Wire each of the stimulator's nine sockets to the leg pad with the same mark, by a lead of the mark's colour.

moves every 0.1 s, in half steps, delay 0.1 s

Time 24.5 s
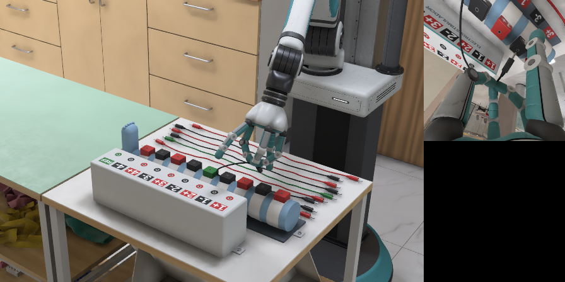C528 R526710614471587461564487424000t500493635i594469644m505505636r494505635l411471645e572612727

hold
hold
hold
R502506503492504503500
R505514504486506505500
R506516506483508507500
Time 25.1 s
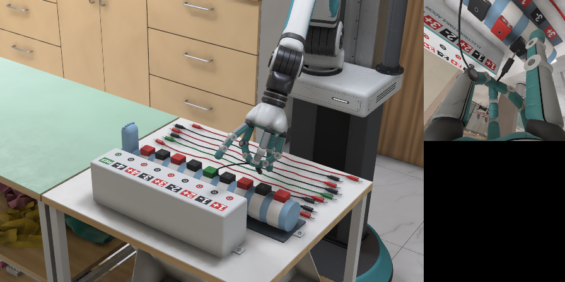C528 R526712614469585458563485424000t500493635i594469644m505505636r494505635l411471645e573612728

R506516506483506507500
R504512499489504502500
R501508494
R500508493
R499508496
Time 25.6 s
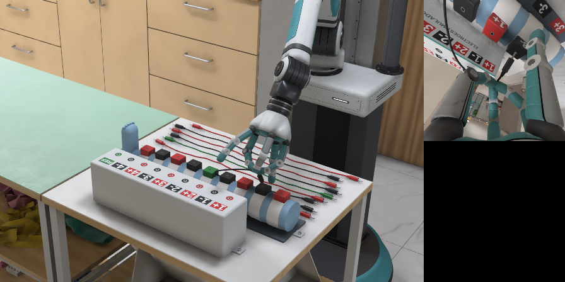C528 R527716613464580452560480423000t500493635i594469644m505505636r494505635l411471645e573612727

R499506498
R500504500
hold
R501500504
R502498511502500499500
